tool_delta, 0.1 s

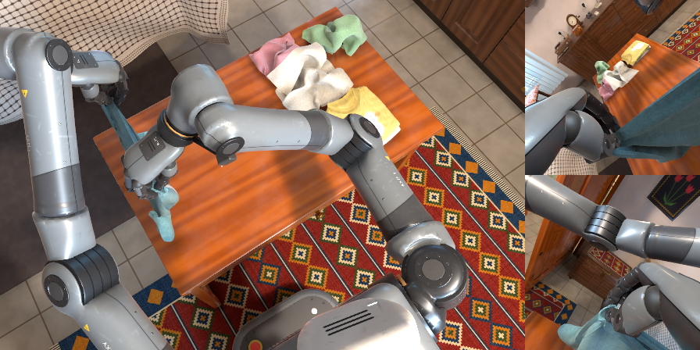R -195 724 257, -10 99 -5, -86 -11 -49, 0, tips 16 46 120, 25 59 124, 6 58 124, -13 54 121. L -303 722 438, -14 99 2, -83 -11 -55, 0, tips 17 -43 121, 24 -57 124, 6 -56 123, -13 -52 121. Base. Camera 1834, -1 93 36, 100 1 0

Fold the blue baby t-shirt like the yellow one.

R499505497500500500500t504523488i499483493m500492497r500500500 L499504498500500500500t504475487i499517493m500507497r500500500 B500500500
